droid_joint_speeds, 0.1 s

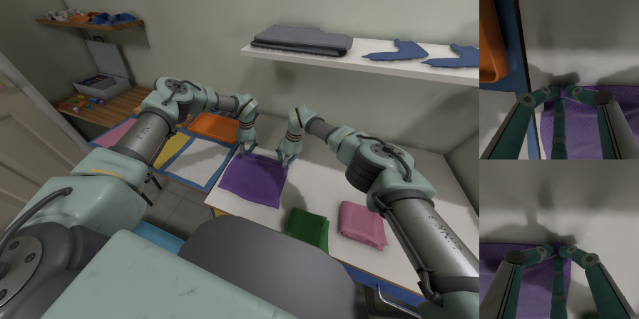R joints 82 -4 -97 41 -119 95 -43, 613 16 768, 0 0 -100, -50 -86 0, 11, tips 0 -20 147, 9 3 148, -10 4 148. L joints 93 23 -121 62 -94 76 -47, 618 211 768, 0 0 -100, 50 -87 0, 13, tips 0 21 147, 9 -4 148, -11 -6 148. Torso joints 286. Base. Head 22 48. Camera 98 30 1320, 62 25 -75, 37 -93 0

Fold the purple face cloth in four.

[0.00, 0.01, 0.00, 0.02, 0.00, 0.00, 0.01, 0.96, 0.000, 0.069, -0.038, -0.081, -0.045, -0.077, 0.086, -0.045, -0.077, 0.00, 0.00, 0.00, 0.01, 0.00, 0.00, 0.01, 1.00, 0.000, -0.042, -0.014, -0.030, 0.023, -0.032, 0.051, 0.029, -0.031, 0.000, 0.000, 0.000, 0.00, 0.00, 0.00]
